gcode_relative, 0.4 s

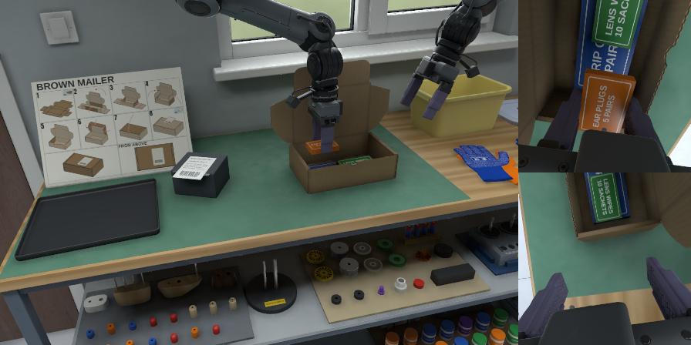R 307 -192 977, -3 43 -90, 100 8 0, 94. L 301 64 907, 0 1 -100, -100 -8 0, 50. Base. Camera -637 348 1376, 87 -10 -49, -15 -99 -6

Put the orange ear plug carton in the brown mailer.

T2 G91 G1 X0.2 Y-4.5 Z-1.1 A0.0 B0.0 C0.0 S40.1
